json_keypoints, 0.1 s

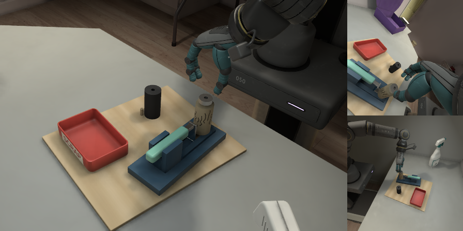R 475 41 901, 1 0 -100, -13 -99 0, 38, tips 13 14 104, 20 64 105, 5 65 105. Camera 918 315 1259, -61 -46 -65, -64 76 6
{"arm": {"points": [474.4, 40.5, 1020.9, 479.1, 69.2, 901.0, 471.4, 11.9, 900.9], "thumb": [12.9, 14.2, 104.4], "index": [19.9, 64.4, 105.4], "middle": [5.3, 64.8, 105.3]}}

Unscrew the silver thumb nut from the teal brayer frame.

{"arm": {"points": [474.7, 40.4, 1018.9, 481.0, 68.7, 899.0, 469.8, 12.2, 898.9], "thumb": [12.8, 13.3, 104.6], "index": [19.9, 64.6, 105.4], "middle": [5.2, 64.3, 105.4]}}
